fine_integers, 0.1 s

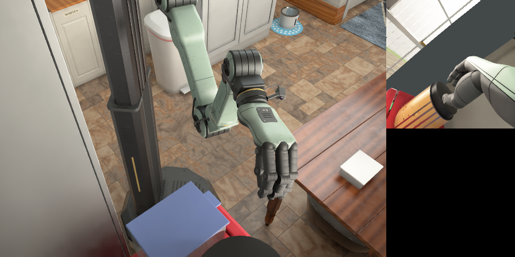R 353 -616 335, 0 -59 -81, 43 -73 54, 36, tips 19 28 148, 27 84 150, 5 84 150, -16 84 145. Camera 241 -1021 948, -7 66 -75, 99 11 0
35343,-61626,33485,24550,5538,-1832,3633,1947,2832,14849,2707,8398,14964,528,8353,14987,-1610,8425,14546

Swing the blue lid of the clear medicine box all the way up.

34346,-60028,30242,24280,3563,-2132,3692,1954,2787,14893,2704,8405,14961,529,8350,14991,-1612,8417,14549
